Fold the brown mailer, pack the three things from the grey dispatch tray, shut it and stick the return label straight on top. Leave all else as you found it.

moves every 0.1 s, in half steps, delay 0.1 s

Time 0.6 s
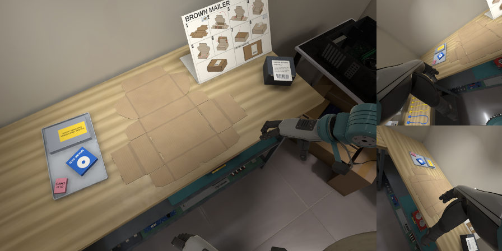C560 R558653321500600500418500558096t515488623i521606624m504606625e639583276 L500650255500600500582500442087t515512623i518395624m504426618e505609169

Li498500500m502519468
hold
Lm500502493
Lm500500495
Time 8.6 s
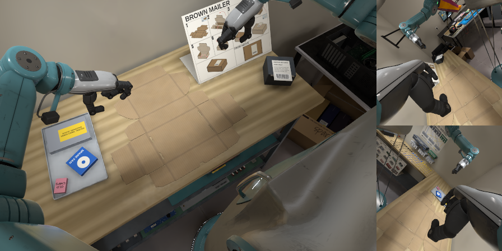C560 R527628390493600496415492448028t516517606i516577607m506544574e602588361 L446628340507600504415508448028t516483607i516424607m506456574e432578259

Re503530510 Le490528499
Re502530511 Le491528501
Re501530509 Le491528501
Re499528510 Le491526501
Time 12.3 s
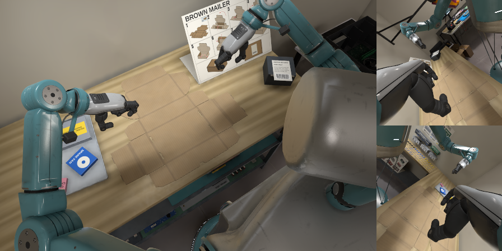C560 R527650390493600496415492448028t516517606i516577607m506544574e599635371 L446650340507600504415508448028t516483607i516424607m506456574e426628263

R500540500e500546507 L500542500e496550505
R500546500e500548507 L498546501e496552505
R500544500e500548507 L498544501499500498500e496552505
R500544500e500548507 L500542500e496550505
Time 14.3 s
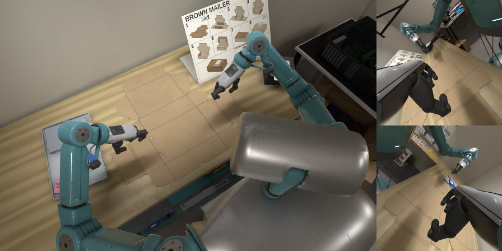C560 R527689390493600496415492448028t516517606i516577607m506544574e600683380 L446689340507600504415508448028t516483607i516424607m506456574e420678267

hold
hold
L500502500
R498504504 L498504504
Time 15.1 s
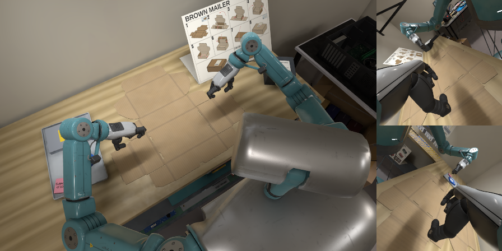C560 R522696397493600495415491448028t516517606i516577607m506544574e597683380 L443696348508600504415509448028t516483607i516424607m506456574e422679272

R456560563 L471560574
R456562563 L470562575
R456560563 L470562575
R458556559 L471556570503500501500
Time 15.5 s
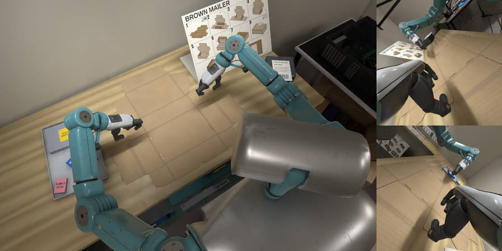C560 R513709410493600494415491448028t516517606i516577607m506544574e585682381 L436709363508600504415509448028t516483607i516424607m506456574e428679284

R473536537 L484536544
hold
R499500503
hold
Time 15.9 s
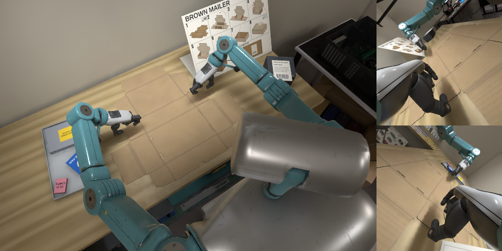C560 R508715416493600495415491448028t516517606i516577607m506544574e575678381 L434715371508600504415509448028t516483607i516424607m506456574e433676295

L498502501
hold
R502500499
hold
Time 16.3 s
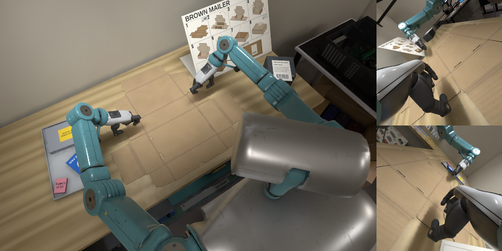C560 R508715416493600496415491448028t516517606i516577607m506544574e575678381 L433715371508600505415509448028t516483607i516424607m506456574e433676294

hold
hold
hold
R501500497
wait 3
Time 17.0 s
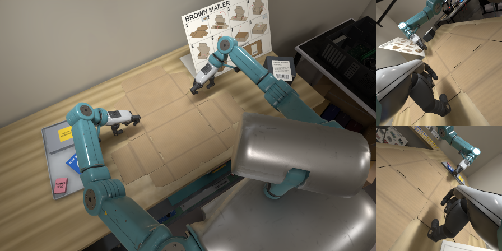C560 R508715416493600495415491448028t516517606i516577607m506544574e576678381 L433715371508600505415509448028t516483607i516424607m506456574e433676294

hold
Le491490496
hold
Le489488497
hold
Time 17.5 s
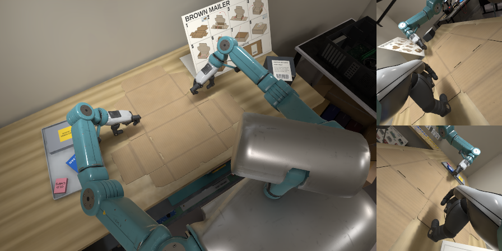C560 R508715416493600495415491448028t516517606i516577607m506544574e576678381 L433715371508600505415509448028t516483607i516424607m506456574e432675294

hold
hold
R501530502502500496500 L520536511493500508500
R501558502504500491500 L538568522490500515500
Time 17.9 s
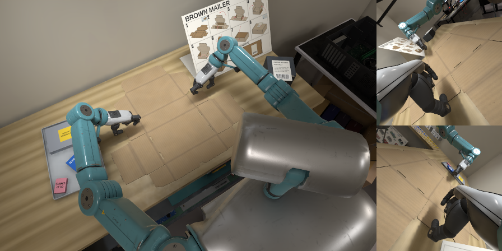C560 R508715416493600496415492448028t516517606i516577607m506544574e576678381 L433716371507600504415508448028t516483607i516424607m506456574e431674293

R500560500 L532564519494500513500
R499540498502500496500 L511536507499500505500
R497518495 L500516500
R495508499
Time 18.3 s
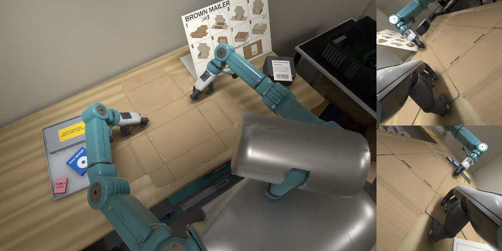C560 R508725416497600498415496448028t516517606i516576607m506544574e574681380 L438725374500600500415500448028t516483606i516424607m506456574e435676297

R490506499
R488504495499500503500
R492498498492500514500i499502502
R495494499485500525500i499502502 Li499499501
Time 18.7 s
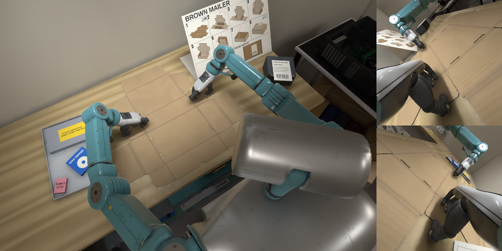C560 R507726415495600497415495448029t516516607i516576607m506544574e573681379 L438725374500600500415500448028t516483606i516424607m506456574e435676297

R497488499482500529500t500501500i500501501
R497482499482500529500i500500499
R495478499486500524500t500502499 Lt501500500
R495478499491500517500
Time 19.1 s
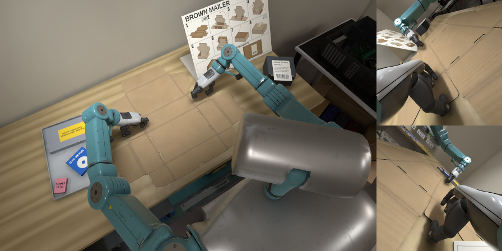C560 R507723415476596485418472451030t516515608i516577608m506544574e575682379 L438725374500600500415500448028t516483607i516424607m506456574e435676297

R491476496494498510500t500504498
R486472492 Li499498501
R480468489
R478468490 Li499498502
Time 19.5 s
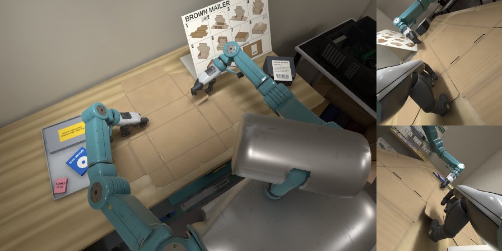C560 R506717414471594482420466451028t516517607i516577607m506544574e575682379 L438725374500600500415500448028t516483606i516424607m506456574e435676297

R473470486
R469472483t499502499
R466478481 Li499497502
R463486480
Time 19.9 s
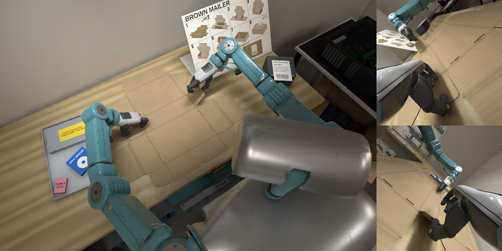C560 R501710411471594483420466451027t516519606i516577607m506544574e574681379 L438725374500600501415500448028t516483606i516424607m506456574e435676297

R463492480t499500500
R466492481t500499500
R467496482
R467502482t500498500 Lt500500501
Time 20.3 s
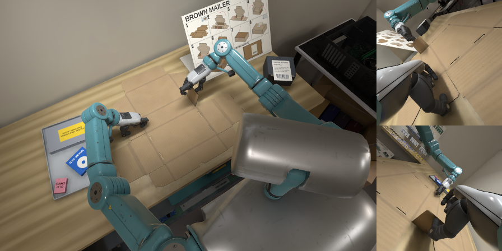C560 R494708407471594482420466451026t516519606i516577607m506544574e571682378 L438725374500600501415501448028t516483606i516424607m506456574e435676297

R465510483
R467518482t500498500 Li499496502
R466530481t500499500 Lt500501500
R467540482t500499500 L501512497
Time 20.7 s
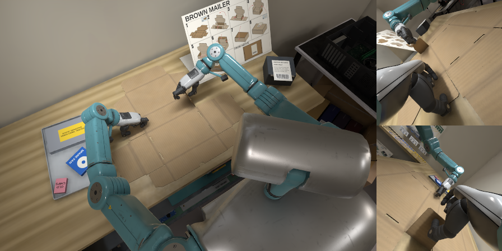C560 R487710403471594482420466451028t516517606i516577607m506544574e567682377 L438725374500600501415501448028t516483607i516424607m506456574e435676297

R476546486 L498500497
R484544493 L493488492499500498500
R494540497 L480480486505500493500
R496536498 L468478481508500486500i500501499
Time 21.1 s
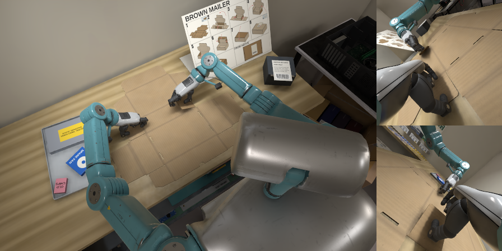C560 R483719400471594482420465451028t516517606i516577607m506544574e563685374 L437724373501600500415501448030t516484607i515420609m506456574e435676297

R496524498t500499500 L475486485507500489500i501503499
Li501503499
hold
L498502504i500501499
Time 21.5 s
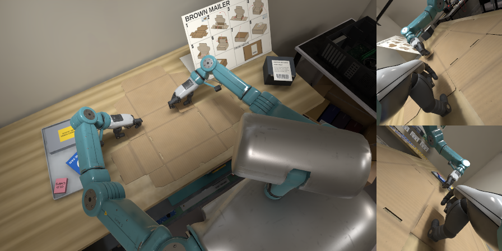C560 R482721400471594483420466451028t516517606i516577607m506544574e563685373 L434721371507600505415509448029t516484607i516423608m506456574e432676293

hold
hold
Rt500498501 L498522501496502505500
L498538501493502508500
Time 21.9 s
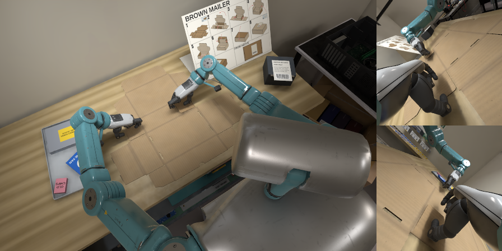C560 R482721400471594483420466451028t516517606i516577607m506544574e562685373 L433721371507600505415508448029t516484607i516424607m506456574e432676294

L501530502
L505512504
L507506505t500499500
L509504508i500498501
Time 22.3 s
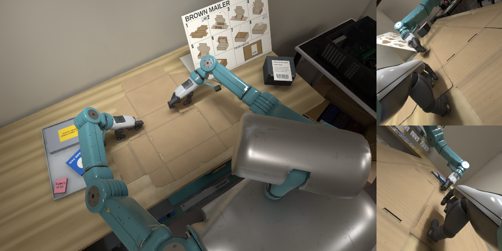C560 R482721400471594483420466451029t516517607i516577607m506544574e562685373 L434726371504600502414504449028t516484607i516425607m506456574e434677295

L506500506506500487500
L502494503514500473500
L501488502519500468500
L501484502518500471500t499499499
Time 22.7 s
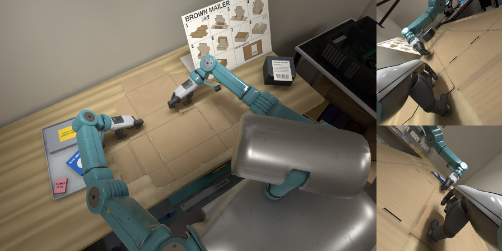C560 R482721400471594483420466451029t516516607i516577607m506544574e562685373 L435724372515599509416517449030t517484607i516423608m506456574e434677295

L501480502514500476500i500501500
Rt499499500 L504478502509500483500
L507474505504500491500t499498499
L512472509
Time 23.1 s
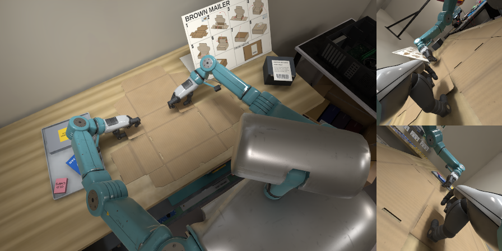C560 R482721400471594483420466451029t516517607i516577607m506544574e562685373 L435720372528594517419533451029t516484607i516423608m506456574e434678294

L516468512
Rt499500500 L522468515t500497499
L523470516
L529474518e497494502
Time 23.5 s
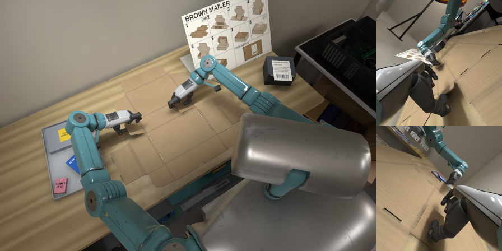C560 R482721400471594483420466451029t516517607i516577607m506544574e562685373 L438713373529594517419534451028t516483606i516423608m506456574e433678294

L533478520
L535486521
L536494523
Rt500499500 L535496521t500501500
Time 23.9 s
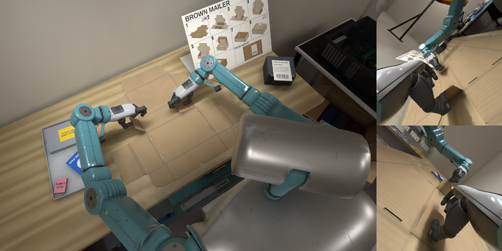C560 R482721400471594483420466451028t516517606i516577607m506544574e563685373 L444709377529594517419533451026t516481606i516423608m506456574e433676295

L533496520
L533502520
L533510520
R500508500499500498500 L533518520t500501500
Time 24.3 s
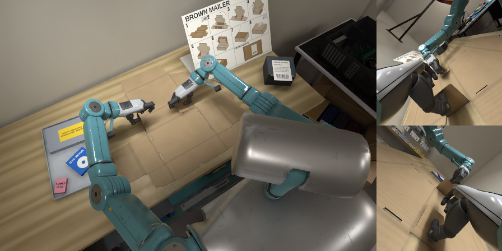C560 R482721400471594483420466451028t516517606i516577607m506544574e563685373 L451708381529594517420534451027t516482606i516423608m506456574e436677298

R505488501504500491500e509490508 L533530520t499501500
R512460505509500483500e514478517 L530540520t499502500
R524434514513500479500e516466523 L524544514
R534428519514500476500 L514544508t500501500
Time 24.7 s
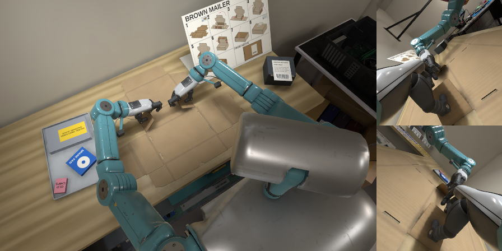C560 R484716401479597488417476450029t516517607i516577607m506544574e564683375 L457715386530594517420534451028t515483606i516423608m506456574e440679300

R543426526511500480500 L507542505
R550430522508500486500 L505536504
R564458495 L503522501
R574490464501500497500 L499510498499500503500
